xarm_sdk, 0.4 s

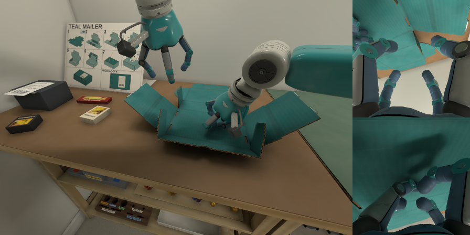R 509 -25 2, 28 28 -92, 64 66 39, 0, tips 0 12 116, 19 0 91, 0 20 91, -19 0 91. L 502 113 164, 43 -5 -90, -29 94 -19, 65, tips 0 44 123, 34 0 123, 0 -34 123, -35 0 123. Base. Head 13 34. Camera 160 19 258, 81 18 -56, 22 -98 0
right.set_servo_cartesian([509.0, -25.2, 1.9, 156.7, 0.5, 135.5])
right.set_gripper_position(0)
right.move_thumb(0.0, 11.9, 115.7)
right.move_index(19.1, 0.0, 90.9)
right.move_middle(0.0, 19.6, 91.0)
right.move_ring(-19.2, 0.0, 90.8)
left.set_servo_cartesian([501.7, 112.7, 164.2, -168.0, 22.7, -158.2])
left.set_gripper_position(441)
left.move_thumb(0.0, 44.4, 123.5)
left.move_index(34.2, 0.0, 123.2)
left.move_middle(0.0, -34.3, 123.2)
left.move_ring(-34.9, 0.0, 123.2)
base.move(0.0, 0.0, 0.0)
head.move(12.6, 34.3)

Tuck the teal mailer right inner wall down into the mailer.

right.set_servo_cartesian([504.1, -28.1, -19.2, 158.9, 0.2, 135.5])
right.set_gripper_position(273)
right.move_thumb(0.0, -34.2, 132.8)
right.move_index(19.6, 0.0, 90.6)
right.move_middle(0.0, 19.3, 91.5)
right.move_ring(-19.6, 0.0, 90.6)
left.set_servo_cartesian([523.4, 112.2, 157.0, -175.7, 23.2, -176.8])
left.set_gripper_position(271)
left.move_thumb(0.0, 29.4, 123.5)
left.move_index(24.8, 0.0, 122.7)
left.move_middle(0.0, -24.9, 122.7)
left.move_ring(-24.8, 0.0, 123.3)
base.move(0.1, 0.0, 0.0)
